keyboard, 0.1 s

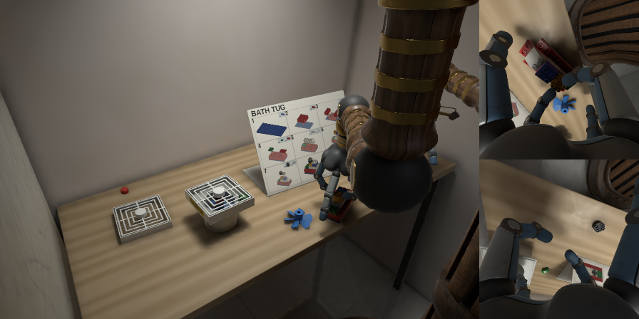R 602 562 1026, 0 100 0, -99 0 -10, 41, tips 0 -30 163, 146 0 158, 0 30 163, -143 0 160. L 295 607 791, 0 100 0, 81 0 -58, 24, tips 0 21 163, 116 0 177, -1 -23 164, -116 0 177. Base. Camera 1432, -1 51 86, 100 2 0

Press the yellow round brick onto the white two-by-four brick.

L> f3 w1 x15
